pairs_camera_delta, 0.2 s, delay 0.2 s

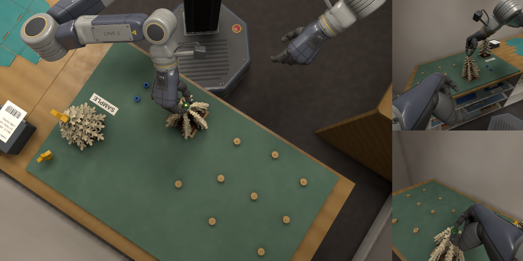R -32 -69 964, 38 29 88, -35 92 -16, 9, tips 16 28 124, 16 60 126, 6 44 68, -10 41 61, -21 40 55. L 225 -220 951, -38 -7 92, 51 -84 15, 30, tips 15 -15 124, 15 -78 125, 6 -44 74, -10 -40 67, -21 -39 59. Base. Camera 1173, 0 -12 -99

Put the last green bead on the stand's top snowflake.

R: position x=+0 y=+1 z=+11 rotation rx=-0.1 ry=+0.0 rz=+0.0 grip=-1 thumb thumb_x=+0 thumb_y=+0 thumb_z=+0 index index_x=+0 index_y=+0 index_z=+0 middle middle_x=+0 middle_y=+0 middle_z=+1 ring ring_x=+0 ring_y=+0 ring_z=+0 little little_x=+0 little_y=+0 little_z=+0 | L: position x=+0 y=+0 z=+0 grip=-1 thumb thumb_x=+0 thumb_y=+0 thumb_z=+0 index index_x=+0 index_y=-1 index_z=+0 middle middle_x=+0 middle_y=+0 middle_z=+0 ring ring_x=+0 ring_y=+0 ring_z=+0 little little_x=+0 little_y=+0 little_z=+0 | base forward=+0 left=+0 turn_left=+0.0
